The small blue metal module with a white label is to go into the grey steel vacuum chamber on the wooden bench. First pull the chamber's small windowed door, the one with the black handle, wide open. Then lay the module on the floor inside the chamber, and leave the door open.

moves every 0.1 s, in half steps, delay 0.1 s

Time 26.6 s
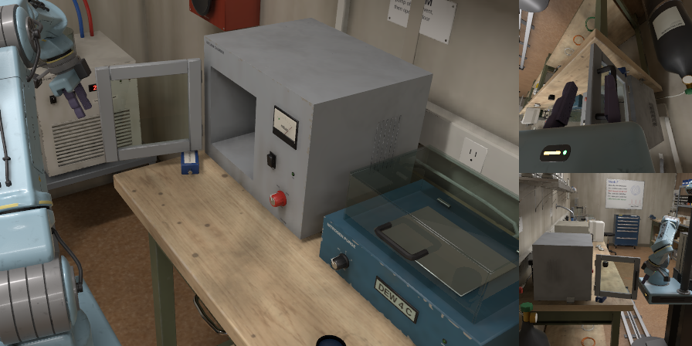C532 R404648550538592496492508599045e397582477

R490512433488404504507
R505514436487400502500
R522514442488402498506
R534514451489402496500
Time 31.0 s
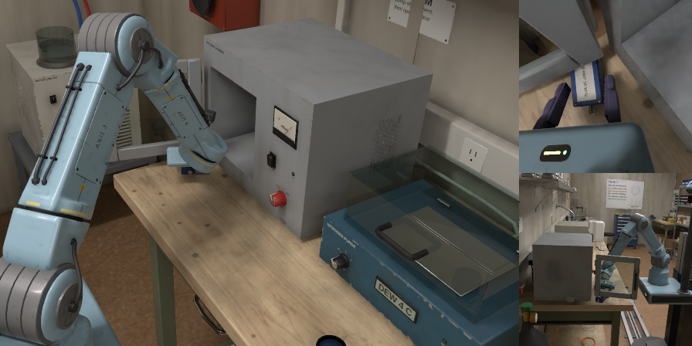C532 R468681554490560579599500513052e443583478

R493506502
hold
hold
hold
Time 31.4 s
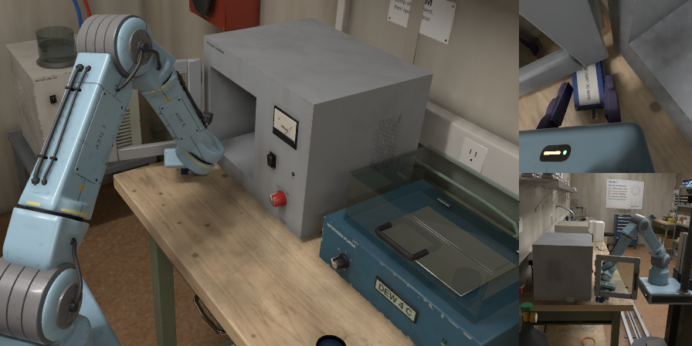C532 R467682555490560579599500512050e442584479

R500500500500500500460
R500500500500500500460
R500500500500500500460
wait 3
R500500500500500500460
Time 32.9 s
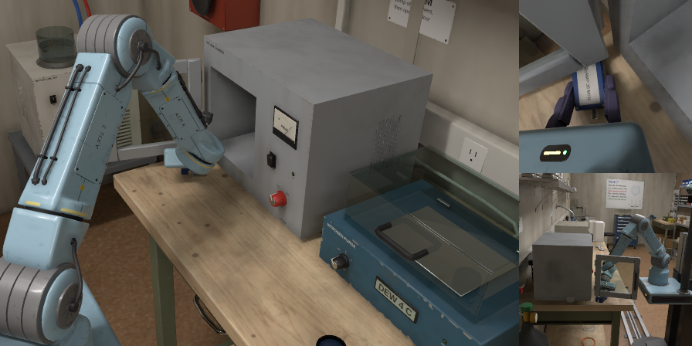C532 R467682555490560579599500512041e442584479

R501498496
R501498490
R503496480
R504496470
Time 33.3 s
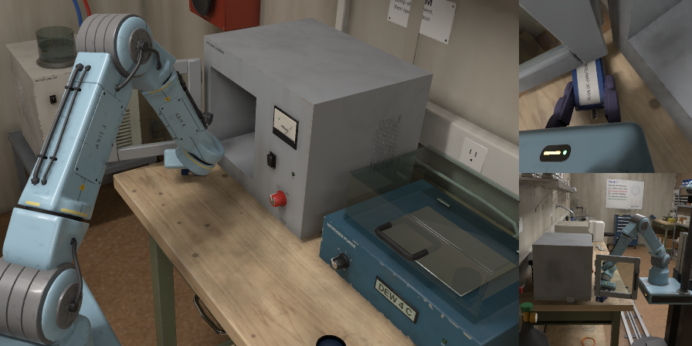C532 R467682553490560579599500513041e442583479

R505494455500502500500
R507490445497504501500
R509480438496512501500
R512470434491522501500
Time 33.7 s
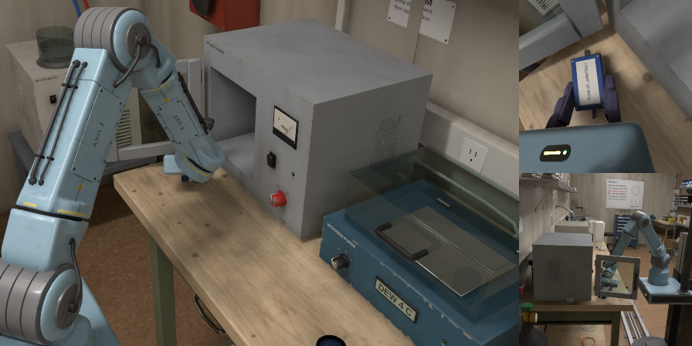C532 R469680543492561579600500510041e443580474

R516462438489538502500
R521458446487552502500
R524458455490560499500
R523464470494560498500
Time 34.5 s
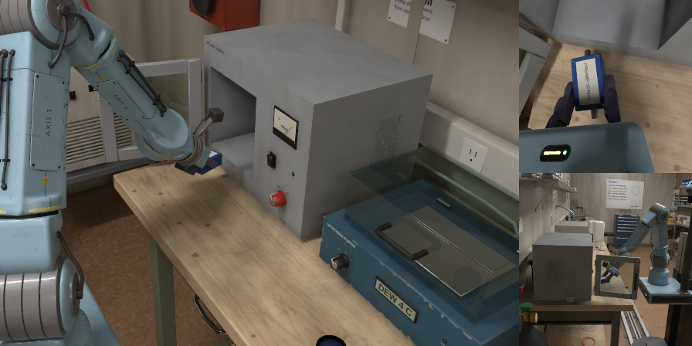C532 R477666526542567561583499444041e418567462

R514490507509532493500
R506494508506518494500
R505496504503510497500
hold
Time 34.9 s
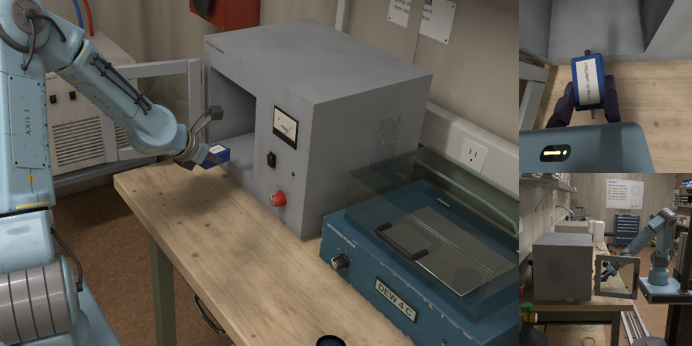C532 R480664527559561553567500425041e404573469

hold
hold
R507502509
R519502517
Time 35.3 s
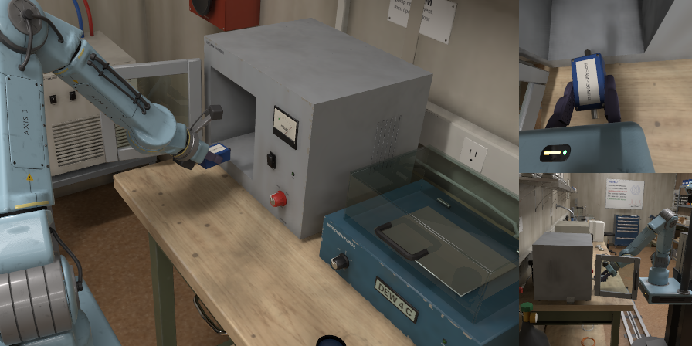C532 R481664528560560552565500424041e403574470

R537504532
R552504544
R561506551
R560506553
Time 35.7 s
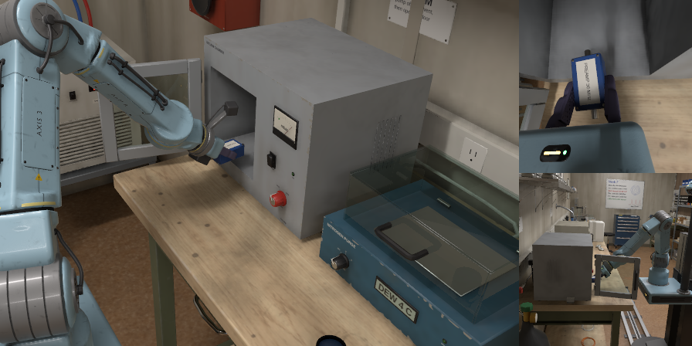C532 R488665534561561552565500424041e409577474

R555506549
R552506546
R546506539
R539510533
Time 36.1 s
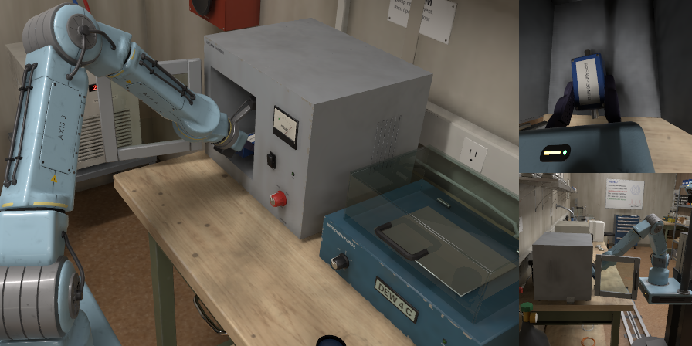C532 R502666547561560552565500424041e420583481

R527512524
R516514514
R508510507
R503506503
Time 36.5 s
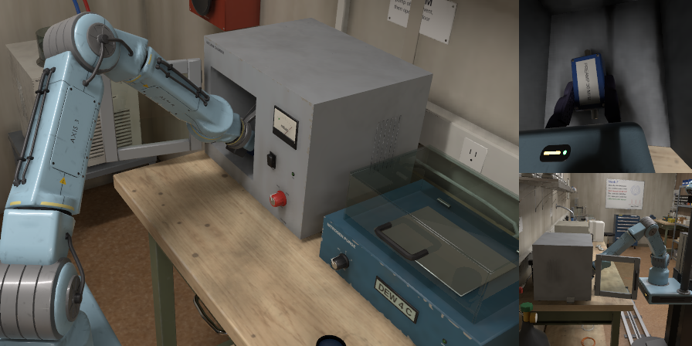C532 R507669551560561552565500424041e426587485

hold
hold
R500502500500500500518
hold
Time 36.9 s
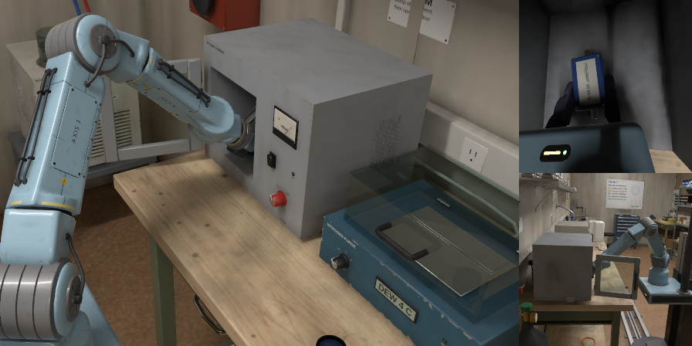C532 R508669551560560552565500424041e427588485

hold
hold
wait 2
R499498497
R497496490
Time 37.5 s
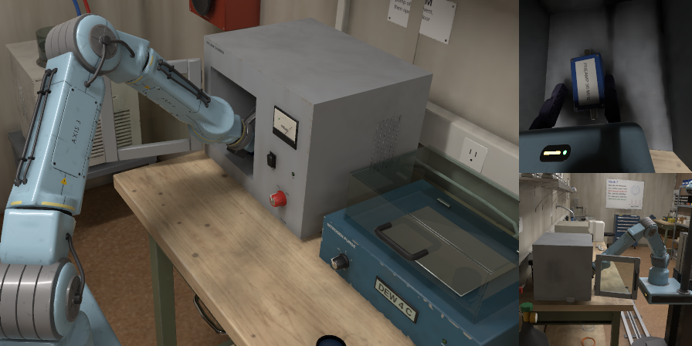C532 R508670551560560552565500424059e427588485

R486494480
R473490467
R458486456
R448484448e459464466
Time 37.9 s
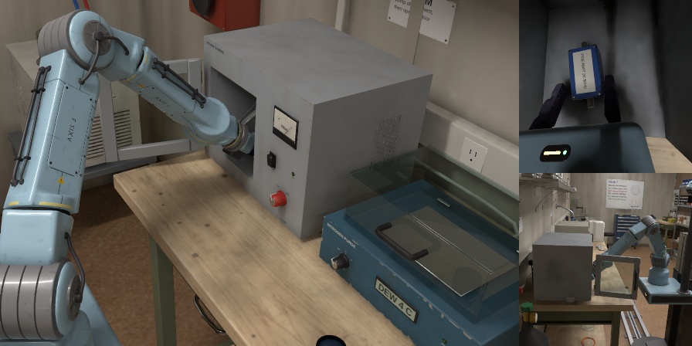C532 R504668547560560552565500424059e424585483

R441480445
R434476441
R433472443
R442468448
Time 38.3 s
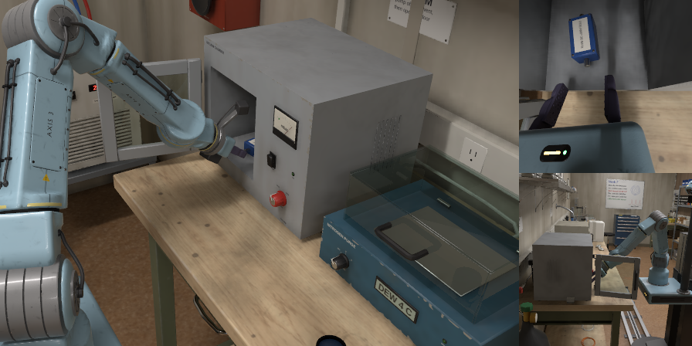C532 R492664535560560552566500424059e413576474

R456472461
R471480475
R487488489
R495494496
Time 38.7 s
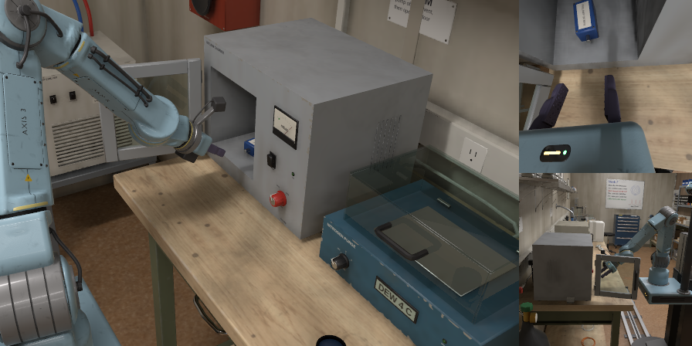C532 R482658526560560552566500424059e404570465

hold
hold
hold
hold
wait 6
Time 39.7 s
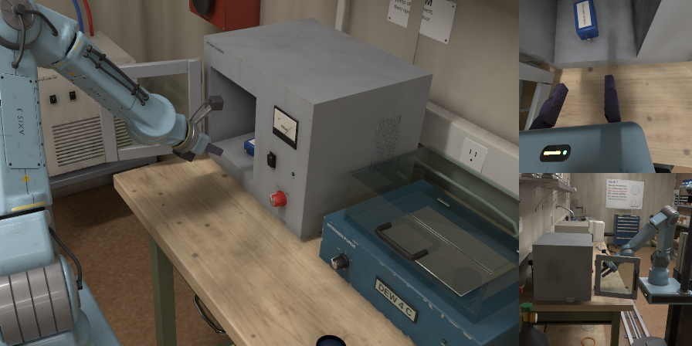C532 R481657525560560552565500424059e403570464

hold
hold
hold
hold
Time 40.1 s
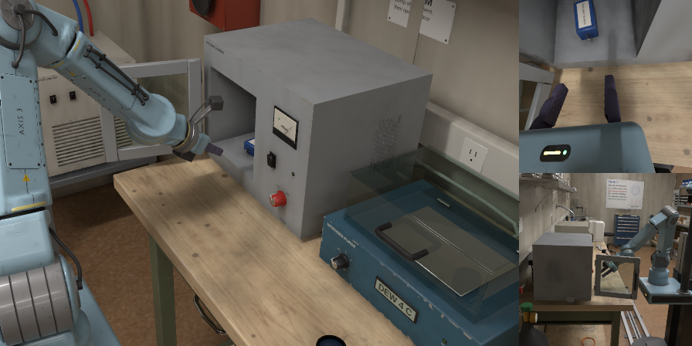C532 R481657525560560552565500424059e403570464

hold
hold
hold
hold
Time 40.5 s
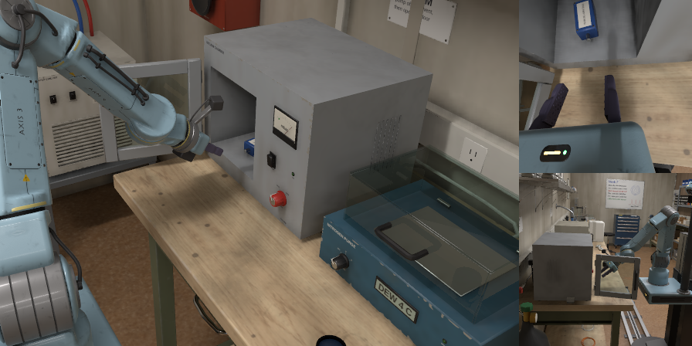C532 R481657525560560552565500424059e403570464

done
